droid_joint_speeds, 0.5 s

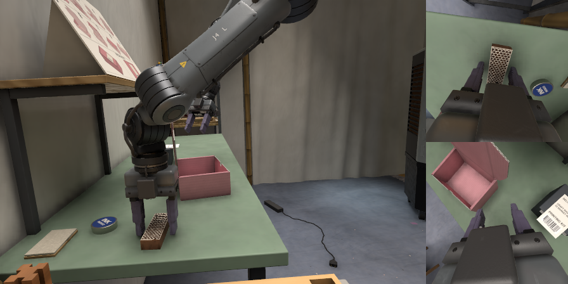R joints 40 60 -108 105 7 -14 49, 330 -198 157, 39 50 -77, 79 -61 1, 60. L joints 22 17 -29 42 -38 -48 132, 454 277 18, 1 0 -100, 98 -17 1, 57. Torso joints 662. Base. Camera 396 766 268, -13 -98 -17, -99 14 -6

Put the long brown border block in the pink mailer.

[0.00, 0.00, 0.00, 0.00, 0.00, 0.00, 0.00, 0.36, -0.05, 0.04, 0.06, 0.10, -0.10, 0.00, 0.03, 0.68, 0.000, 0.000, 0.000, 0.000]
